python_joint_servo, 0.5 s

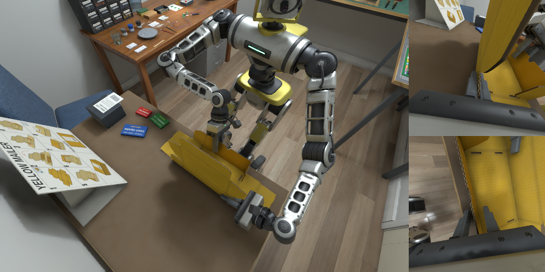R joints 73 13 -91 107 -131 73 -3, 404 87 35, 36 32 -88, 90 11 41, 30. L joints 41 35 -23 51 111 -89 88, 533 239 34, 11 -93 -34, -99 -12 1, 3. Torso joints 353. Base. Camera 724 314 691, -41 -39 -83, -70 72 1
right.servo_j([1.276, 0.226, -1.585, 1.873, -2.281, 1.279, -0.045])
right.gripper.move(0.030)
left.servo_j([0.719, 0.616, -0.403, 0.894, 1.946, -1.551, 1.539])
left.gripper.move(0.003)
torso.move(0.353)
base.move(0.000, 0.000, 0.000)

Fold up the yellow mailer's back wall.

right.servo_j([1.354, 0.283, -1.507, 2.031, -2.184, 1.391, 0.000])
left.servo_j([0.718, 0.619, -0.405, 0.901, 1.941, -1.546, 1.539])
left.gripper.move(0.000)
